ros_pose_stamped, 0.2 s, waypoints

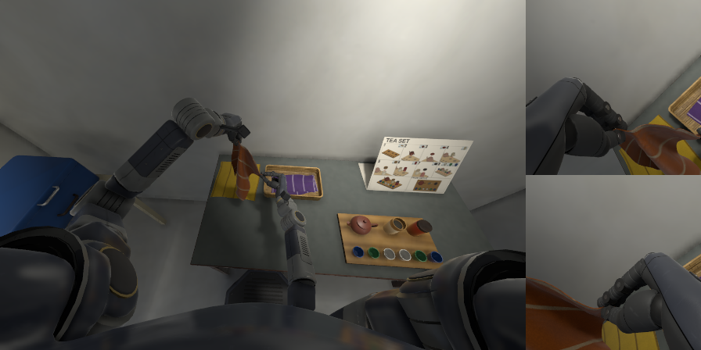R 520 20 249, 53 82 -21, 84 -54 2, 0, tips 15 39 125, 26 46 124, 8 48 126, -10 43 56, -22 42 51. L 538 117 431, 12 -4 -99, -96 26 -13, 0, tips 15 -40 125, 23 -49 125, 6 -48 126, -10 -43 56, -22 -42 51. Base. Head 3 56. Camera 103 4 870, 56 3 -83, 5 -100 0
right_pose: {position: {x: 0.5202, y: 0.0204, z: 0.2488}, orientation: {x: -0.679, y: -0.379, z: -0.557, w: 0.293}}
right_gripper: {position: 0.0000}
right_thumb: {thumb_x: 0.0149, thumb_y: 0.0394, thumb_z: 0.1249}
right_index: {index_x: 0.0257, index_y: 0.0461, index_z: 0.1243}
right_middle: {middle_x: 0.0078, middle_y: 0.0477, middle_z: 0.1260}
right_ring: {ring_x: -0.0105, ring_y: 0.0430, ring_z: 0.0559}
right_little: {little_x: -0.0219, little_y: 0.0417, little_z: 0.0512}
left_pose: {position: {x: 0.5376, y: 0.1170, z: 0.4310}, orientation: {x: -0.604, y: 0.794, z: -0.052, w: 0.036}}
left_gripper: {position: 0.0000}
left_thumb: {thumb_x: 0.0151, thumb_y: -0.0405, thumb_z: 0.1250}
left_index: {index_x: 0.0233, index_y: -0.0495, index_z: 0.1255}
left_middle: {middle_x: 0.0056, middle_y: -0.0485, middle_z: 0.1257}
left_ring: {ring_x: -0.0101, ring_y: -0.0434, ring_z: 0.0557}
left_little: {little_x: -0.0219, little_y: -0.0420, little_z: 0.0510}
base: {forward: 0.0000, left: 0.0000, turn_left: 0.000}
head: {pan: 0.050, tilt: 0.976}

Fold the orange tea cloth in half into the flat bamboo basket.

right_pose: {position: {x: 0.5308, y: 0.0001, z: 0.2725}, orientation: {x: -0.684, y: -0.429, z: -0.510, w: 0.297}}
right_thumb: {thumb_x: 0.0178, thumb_y: 0.0639, thumb_z: 0.1146}
right_index: {index_x: 0.0199, index_y: 0.0367, index_z: 0.1200}
right_middle: {middle_x: 0.0047, middle_y: 0.0369, middle_z: 0.1192}
right_ring: {ring_x: -0.0102, ring_y: 0.0427, ring_z: 0.0558}
right_little: {little_x: -0.0214, little_y: 0.0412, little_z: 0.0522}
left_pose: {position: {x: 0.5471, y: 0.1104, z: 0.4410}, orientation: {x: -0.603, y: 0.795, z: -0.058, w: 0.040}}
left_gripper: {position: 0.0002}
left_thumb: {thumb_x: 0.0174, thumb_y: -0.0644, thumb_z: 0.1149}
left_index: {index_x: 0.0200, index_y: -0.0377, index_z: 0.1205}
left_middle: {middle_x: 0.0049, middle_y: -0.0366, middle_z: 0.1188}
left_ring: {ring_x: -0.0102, ring_y: -0.0437, ring_z: 0.0554}
left_little: {little_x: -0.0212, little_y: -0.0413, little_z: 0.0507}
base: {forward: 0.0000, left: -0.0003, turn_left: 0.000}
head: {pan: 0.038, tilt: 0.977}
